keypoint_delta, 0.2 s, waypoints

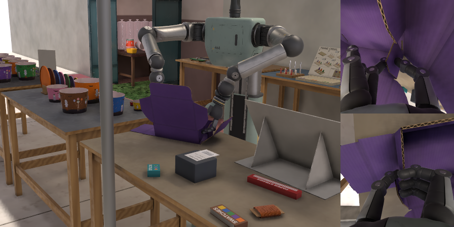R -39 579 2002, 11 99 -9, 83 -14 -54, 0, tips 0 0 145, 23 11 107, 0 12 108, -23 11 108. L 160 570 1837, -45 89 -9, 74 31 -60, 0, tips 0 2 140, 23 -89 140, 0 -11 147, -23 -84 143. Base. Camera 625, 0 25 97, 100 -1 0

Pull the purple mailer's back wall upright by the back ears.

R502506500495500503503499498t500501499i500500501m500500500r500500500 L501510499508503497501501502t500494498i500500500m500528485r500494496 B500500500
